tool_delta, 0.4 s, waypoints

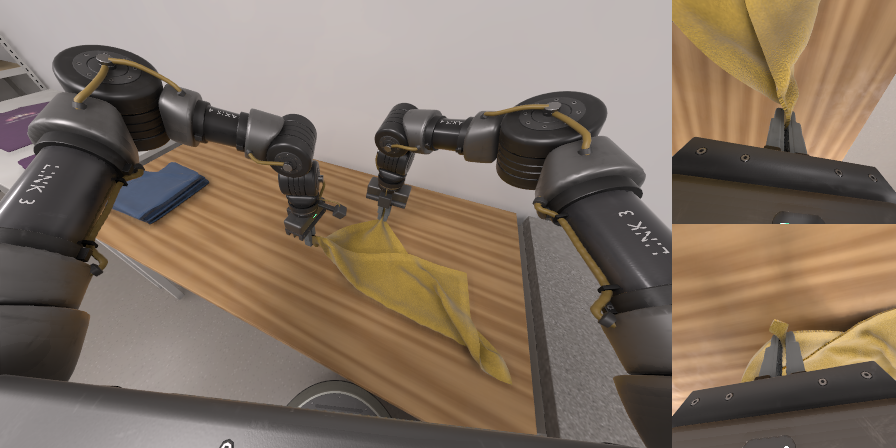R 146 499 482, 1 100 2, 91 0 -41, 7. L -71 483 376, 1 100 1, -47 1 -88, 3. Base. Head 5 48. Camera 739, 0 74 67, 100 0 0

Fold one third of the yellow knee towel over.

R485520435500507513501 L494492443507500487497 B500500500 E501500
